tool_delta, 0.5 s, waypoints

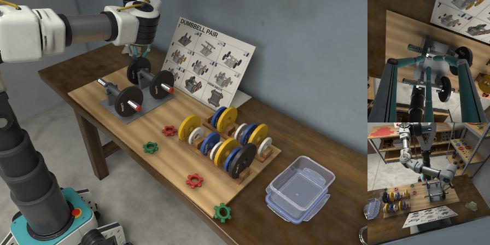R -195 616 1136, 3 100 -3, 52 -5 -85, 29, tips 0 -21 199, 18 10 200, -18 10 199. Base. Camera 797, 0 66 75, 100 0 0

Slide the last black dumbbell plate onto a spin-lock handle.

R515649507500500500501t500501500i500500500m500500500 B500500500
